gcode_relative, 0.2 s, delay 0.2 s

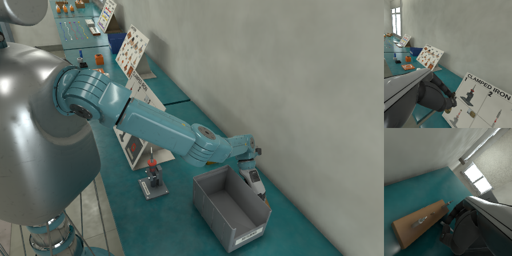R 288 -663 8, -6 6 -100, -74 -67 0, 0, tips 18 36 106, 19 53 108, 6 44 63. L 467 155 296, 21 -79 -57, -97 -26 0, 0, tips 15 -37 125, 16 -57 126, 7 -44 68. Base. Camera -436 -632 788, 80 23 -56, 31 -95 5

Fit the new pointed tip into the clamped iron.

T1 G91 G1 X0.2 Y0.1 Z6.5
T2 G91 G1 X0.0 Y0.0 Z0.0 A0.0 B0.0 C0.0 S0.5
